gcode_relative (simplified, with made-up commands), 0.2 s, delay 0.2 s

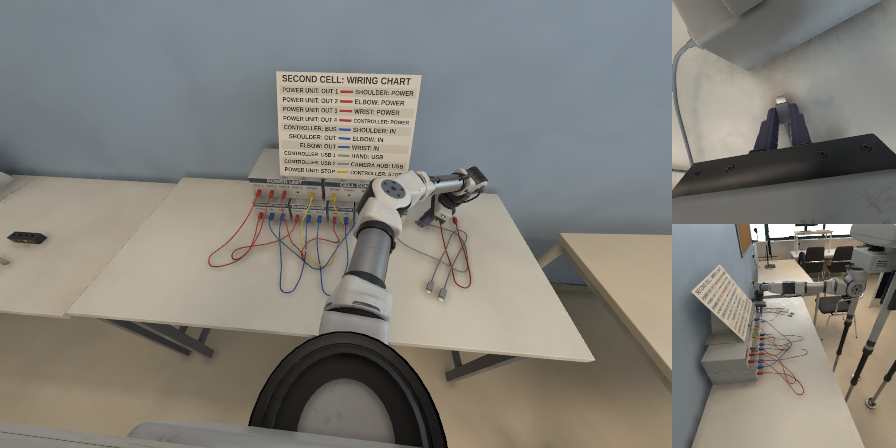R 829 -264 15, 9 34 -94, 97 -22 1, 16. Base. Head 5 49. Camera 248 7 633, 66 6 -75, 9 -100 0

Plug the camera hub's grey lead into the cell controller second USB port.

G91 G1 X-4.1 Y0.7 Z8.0 A0.0 B0.1 C-1.0 S0.0
